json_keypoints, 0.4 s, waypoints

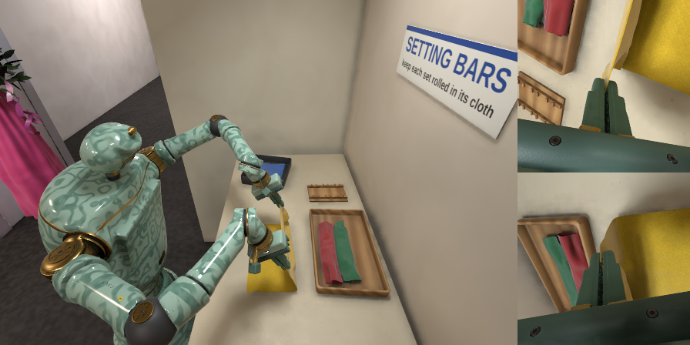R 634 -138 123, 49 3 -87, -87 -1 -49, 2. L 623 133 121, 49 1 -87, -87 -4 -49, 2. Base. Camera 616 -607 786, -8 82 -57, 100 5 -5
{"right": {"points": [574.8, -140.9, 226.9, 643.5, -137.7, 128.0, 624.5, -138.0, 117.2]}, "left": {"points": [564.3, 131.5, 225.6, 613.2, 132.7, 115.4, 632.3, 133.5, 126.1]}, "base": [0.0, 0.0, 0.000]}

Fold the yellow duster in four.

{"right": {"points": [528.0, -144.0, 196.7, 603.1, -140.8, 102.6, 586.5, -141.3, 91.5]}, "left": {"points": [521.8, 128.9, 199.9, 571.6, 130.4, 90.2, 589.1, 131.2, 100.0]}, "base": [-0.2, 0.0, 0.000]}
